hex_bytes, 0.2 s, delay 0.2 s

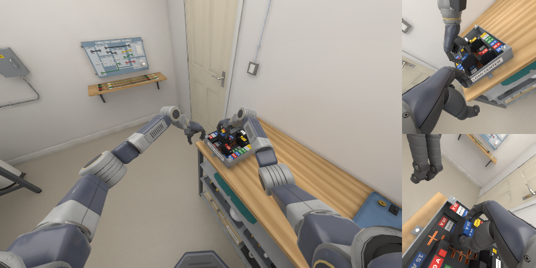R 137 570 605, 0 100 1, -55 -1 83, 38, tips 15 21 125, 24 74 126, 6 74 126, -10 43 56, -22 42 51. L -26 535 521, 0 100 0, -85 0 -53, 53, tips 15 -13 124, 24 -80 125, 7 -81 126, -10 -41 66, -21 -39 59. Base. Head -3 43. Camera 673, 0 68 73, 100 0 0

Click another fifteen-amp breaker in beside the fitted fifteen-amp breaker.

7FD809899800800800C0D8078977C07FF7B87EF7FA7B37E580080080080080080080080080080080080071F800800800800800800800800800800800800800800800800800800800800
